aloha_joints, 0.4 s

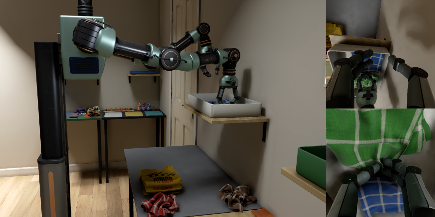R joints 70 -12 28 -4 -98 -163, 689 -107 1181, 0 0 -100, -100 10 0, 6, tips 0 -11 145, 12 13 146, -12 11 146. L joints 67 -9 59 1 -112 -165, 703 131 1323, 23 -12 -97, 97 13 21, 31, tips 0 25 145, 12 -23 146, -12 -24 147. Torso joints 935. Base. Camera 116 -1352 1413, 20 96 -18, 98 -21 1
[1.175, -0.157, 1.025, 0.023, -1.954, -2.879, 0.25, 0.000, 0.025, 0.145, 0.012, -0.023, 0.146, -0.012, -0.024, 0.147, 1.219, -0.214, 0.482, -0.076, -1.706, -2.851, 0.04, 0.000, -0.011, 0.145, 0.012, 0.013, 0.146, -0.012, 0.011, 0.146, 0.935, 0.000, 0.000, 0.000]

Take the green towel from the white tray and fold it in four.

[1.176, -0.157, 1.021, 0.025, -1.952, -2.879, 0.25, 0.000, 0.025, 0.146, 0.012, -0.024, 0.147, -0.012, -0.024, 0.147, 1.239, -0.212, 0.441, -0.072, -1.685, -2.849, 0.00, 0.000, -0.005, 0.145, 0.012, 0.007, 0.146, -0.012, 0.005, 0.146, 0.935, 0.000, 0.000, 0.000]
